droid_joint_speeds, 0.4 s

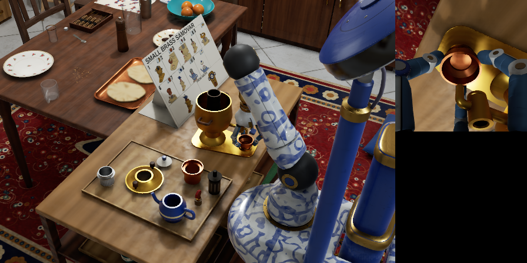R joints 5 35 -49 122 41 41 -87, 325 -275 41, 0 0 -100, 100 9 0, 52, tips 0 -35 146, 30 16 146, -29 17 146. Torso joints 490. Base. Camera -138 959 1209, 36 -67 -65, -88 -48 0

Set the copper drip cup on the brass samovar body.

[0.04, 0.03, 0.05, 0.00, 0.04, -0.04, -0.03, 0.74, 0.000, 0.000, 0.000, 0.000, 0.000, 0.000, 0.000, 0.000, 0.000, 0.000, 0.000, 0.000, 0.000]
